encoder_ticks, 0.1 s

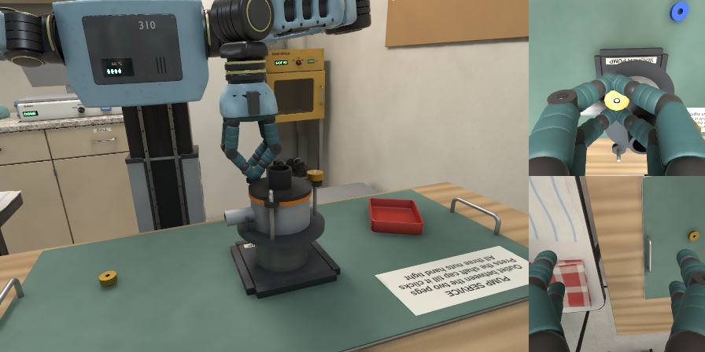R joints 111 54 -102 103 -77 92 138, 471 -234 242, 0 0 -100, 0 100 0, 112, tips 19 -66 131, 19 66 131, -19 66 131, -19 -66 131. L joints 100 53 -103 109 -86 84 150, 454 208 157, 0 0 -100, -8 100 0, 0, tips 19 1 128, 19 -7 132, -19 -4 130, -19 3 130. Torso joints 745. Base. Camera 966 146 322, -93 15 -33, 17 98 -4
3316,2659,885,3218,1176,3099,3618,112,19,-66,131,19,66,131,-19,66,131,-19,-66,131,3189,2653,878,3292,1070,3001,3753,0,19,1,128,19,-7,132,-19,-4,130,-19,3,130,745,0,0,2048

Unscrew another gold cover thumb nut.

3317,2659,885,3218,1176,3100,3618,112,19,-66,131,19,66,131,-19,66,131,-19,-66,131,3194,2654,874,3296,1069,2997,3951,0,18,-10,120,19,20,112,-19,19,112,-19,-19,112,744,0,0,2048
